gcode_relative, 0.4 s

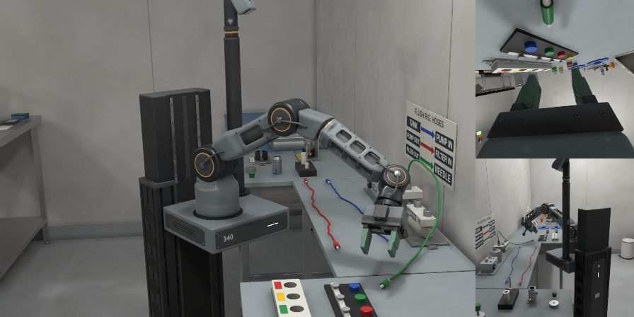R 674 41 107, 32 -67 -67, 92 39 6, 55. Base. Camera 1571 -1023 665, -78 58 -23, 60 80 -4

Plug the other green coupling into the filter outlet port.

G91 G1 X3.4 Y-1.9 Z-5.4 A-1.5 B2.0 C-0.1 S54.7
